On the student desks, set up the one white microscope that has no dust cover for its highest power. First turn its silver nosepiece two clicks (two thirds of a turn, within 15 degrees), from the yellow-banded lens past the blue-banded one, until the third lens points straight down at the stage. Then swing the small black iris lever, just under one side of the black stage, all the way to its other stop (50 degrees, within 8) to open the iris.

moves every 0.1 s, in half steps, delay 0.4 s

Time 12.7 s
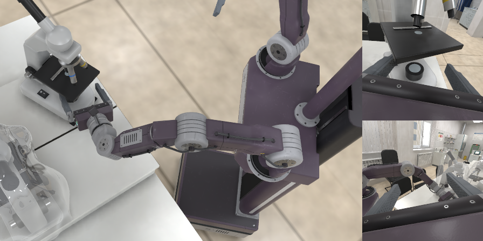C563 R549729455471511405408470525110e612700477 L466810421457532584590508543110e547751363

hold
hold
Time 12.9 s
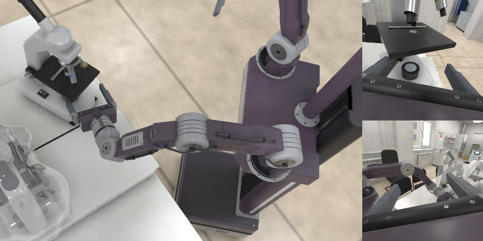C563 R549729455471511405408470525110e612700477 L470810421458529586591507541110e548750363

hold
hold
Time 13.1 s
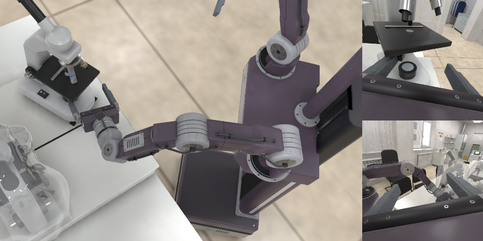C563 R549729455471511405408470525110e612700477 L471810421459528587591507541110e548750362

L504500501
hold
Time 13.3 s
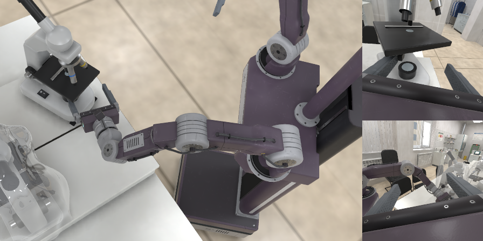C563 R549729455471511405408470525110e612700477 L471810421459527587591507540110e548750362

hold
L499496492
L499494480
L511486459
L526480441
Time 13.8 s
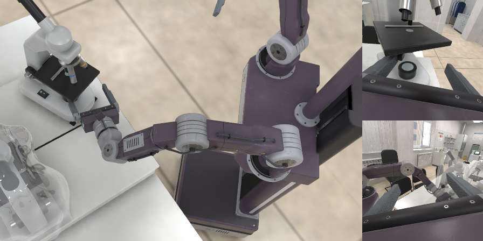C563 R549729455471511405408470525110e612700477 L471810421459527587591507540110e548750362

L534474426
L540474417498500500500
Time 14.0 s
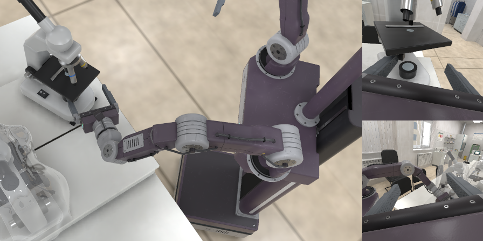C563 R549729455471511405408470525110e612700477 L471810420459527587591507540110e548750362

L544482412489500494500
L547492410478502488500
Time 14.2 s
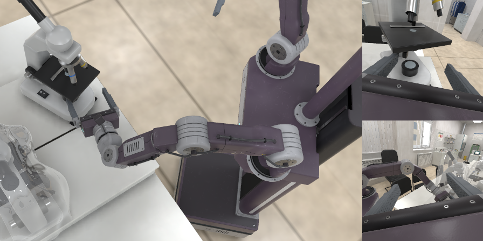C563 R549729455471511405408470525110e612700477 L471809417459527587591507540110e548749360

L544500412470502483500
L539502419468500483500
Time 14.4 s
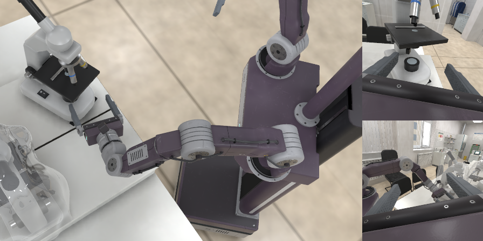C563 R549729455471511405408470525110e612700477 L476806407459527587591507541110e549745355

L526502449477500490500
L511500482
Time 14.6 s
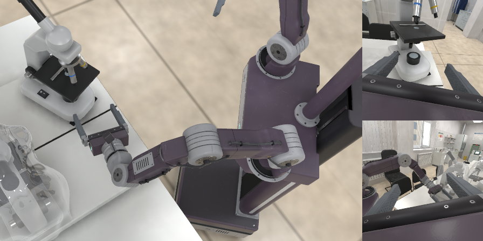C563 R549729454471511405408470525110e612700477 L480804398459533585591507541110e552739350

hold
hold
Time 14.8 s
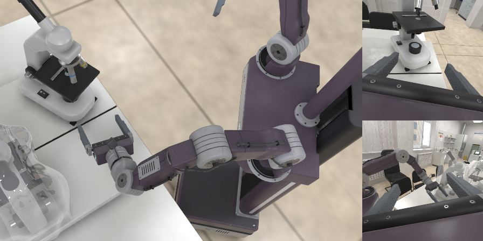C563 R549729454471511405408470525110e612700477 L484805389462544581591506540110e556733347

hold
hold
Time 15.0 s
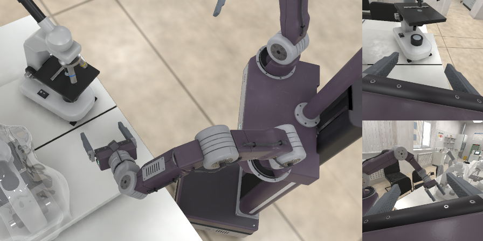C563 R549729454471511405408469525110e611700477 L487805384463550578592506540110e558729345

hold
L504496501
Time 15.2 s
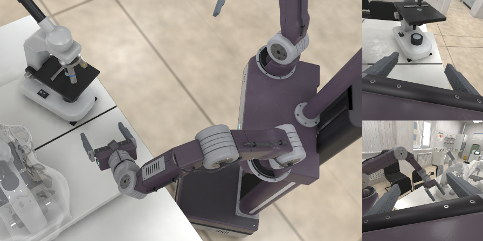C563 R549729454471511405408470525110e611700477 L486805384463551578592506540110e558729345

hold
hold
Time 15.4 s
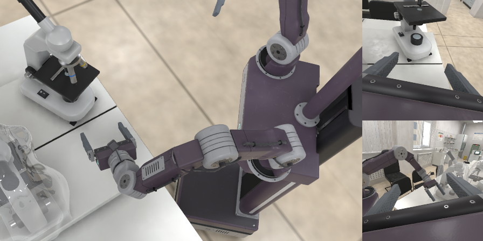C563 R549729454471511405408470525110e611700477 L486805384463551578592506539110e558729345

hold
hold
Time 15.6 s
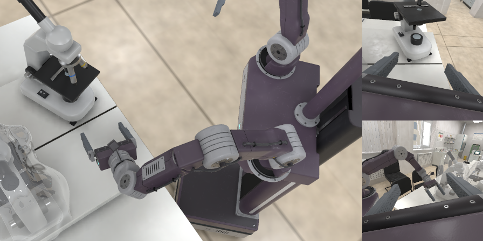C563 R549729454471511405408470525110e612700477 L486805384463551578592506539110e558729345

hold
hold
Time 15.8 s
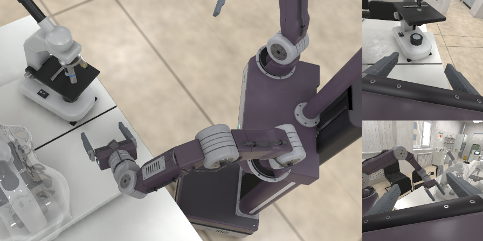C563 R549729454471511405408470525110e612700477 L487805384463551578592506539110e558729345

hold
hold
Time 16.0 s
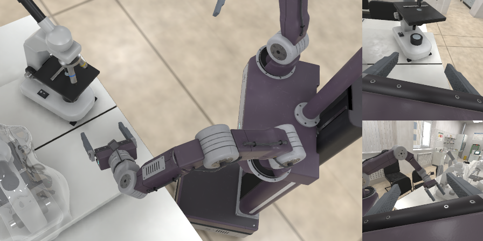C563 R549729454471511405408470525110e611700477 L487805384463551578592506539110e558729345

hold
hold
